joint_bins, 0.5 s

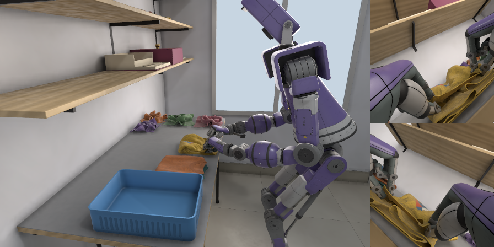R joints 3 14 -3 100 -62 22 70, 438 -132 23, 66 34 -67, 59 31 74, 0, tips 14 38 126, 17 52 126, 6 45 63, -10 43 56. L joints 8 9 -26 98 0 5 1, 435 -6 23, 67 -34 -67, -59 30 -75, 0, tips 15 -37 126, 17 -53 126, 6 -45 62, -10 -43 55. Torso joints 452. Base. Camera 285 1160 569, 21 -93 -32, -98 -21 -3

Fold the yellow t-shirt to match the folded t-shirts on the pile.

111 124 134 139 132 133 119 0 128 128 128 128 128 128 128 128 128 128 128 128 112 129 129 139 125 132 124 0 128 128 128 128 128 128 128 128 128 128 128 128 128 128 128 128
